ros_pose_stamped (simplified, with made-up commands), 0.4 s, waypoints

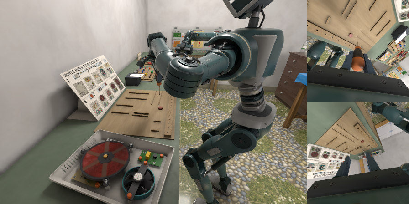R 444 -56 1022, -11 71 -70, -99 -16 -1, 46. L 331 287 1018, 29 -40 -87, 79 -41 45, 29. Base. Camera -173 859 1275, 61 -64 -47, -73 -68 -1
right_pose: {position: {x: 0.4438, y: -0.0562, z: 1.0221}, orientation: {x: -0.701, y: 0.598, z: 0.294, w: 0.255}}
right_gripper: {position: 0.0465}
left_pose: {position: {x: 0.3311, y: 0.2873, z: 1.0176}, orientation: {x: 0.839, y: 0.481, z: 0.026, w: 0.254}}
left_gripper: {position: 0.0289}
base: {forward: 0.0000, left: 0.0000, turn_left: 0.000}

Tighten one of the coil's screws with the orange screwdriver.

right_pose: {position: {x: 0.4439, y: -0.0563, z: 1.0221}, orientation: {x: -0.701, y: 0.598, z: 0.294, w: 0.255}}
left_pose: {position: {x: 0.2782, y: 0.4220, z: 1.0275}, orientation: {x: 0.729, y: 0.658, z: 0.022, w: 0.185}}
left_gripper: {position: 0.0158}
